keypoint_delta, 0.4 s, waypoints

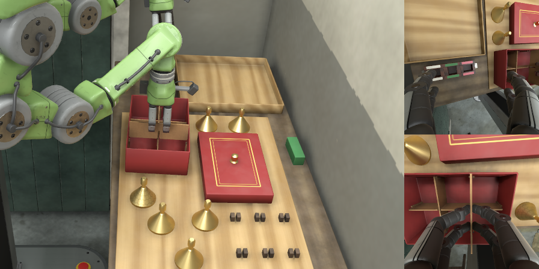R -19 878 1159, 1 100 1, 5 1 -100, 0, tips 19 -6 146, 18 6 146, -18 5 146, -18 -7 146. L -24 803 1478, 17 95 -27, -3 -27 -96, 126, tips 18 74 147, 18 -74 147, -18 -74 147, -18 74 147. Base. Camera 1762, 7 61 79, 99 -11 0

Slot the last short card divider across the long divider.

R500510500500499500500499500t500527483i500460471m500463474r500536475 L500500500 B500500500
